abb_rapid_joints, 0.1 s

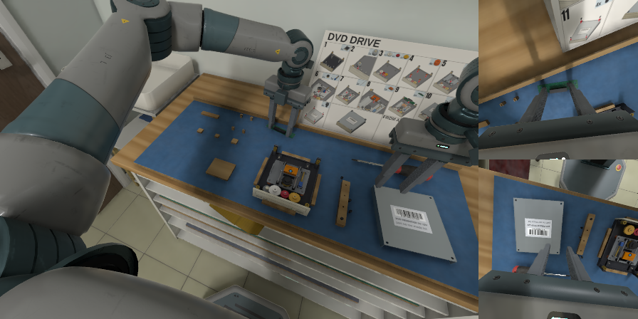R joints 110 42 -108 120 -79 79 70, 516 -196 95, 0 0 -100, -7 100 0, 42. L joints 100 23 -109 84 -79 76 45, 676 111 30, 0 0 -100, -24 -97 0, 57. Torso joints 590. Camera 127 29 511, 59 25 -77, 39 -92 0
T_ROB_R: MoveAbsJ [110.4,42.3,-108.3,119.8,-79.0,79.2,70.2], vmax, fine, tool0;
T_ROB_R: g_MoveTo 41.7;
T_ROB_L: MoveAbsJ [100.1,22.7,-109.1,84.3,-79.2,75.7,44.9], vmax, fine, tool0;
T_ROB_L: g_MoveTo 57.1;
Set_torso [590.0];

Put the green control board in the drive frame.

T_ROB_L: MoveAbsJ [100.1,22.6,-109.1,84.0,-79.0,75.9,44.7], vmax, fine, tool0;
T_ROB_L: g_MoveTo 32.8;
